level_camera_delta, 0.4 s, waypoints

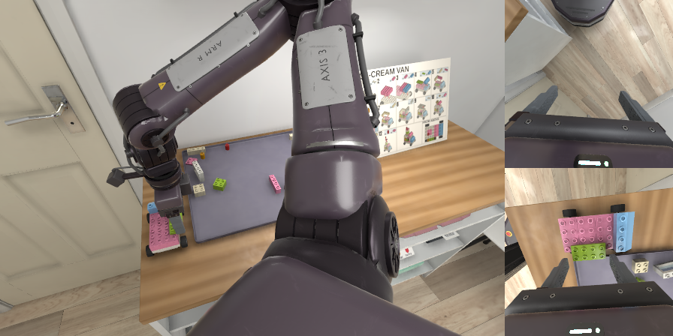R -175 462 327, 0 100 0, -29 0 96, 73. L -441 406 40, 0 100 0, -45 0 -89, 110. Base. Head -63 43. Camera 545, 0 69 73, 100 0 0

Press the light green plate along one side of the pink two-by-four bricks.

R480495495500500500500 L500500500500500500500 B500500500
